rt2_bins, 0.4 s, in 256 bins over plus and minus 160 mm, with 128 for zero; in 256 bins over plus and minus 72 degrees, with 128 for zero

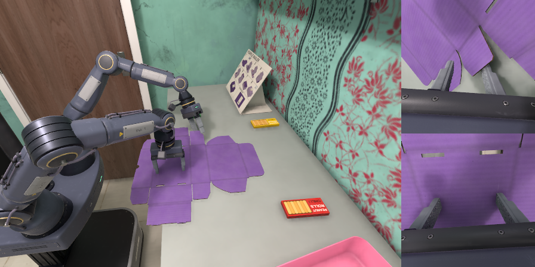R 508 -43 815, 0 0 -100, -100 0 0, 91. L 641 149 848, 28 -44 -86, -46 72 -52, 46. Base. Camera 589 -649 1402, 6 81 -58, 99 -11 -4

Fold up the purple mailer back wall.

0 128 128 129 128 128 128 43 124 98 144 148 139 103 157 128 128 128
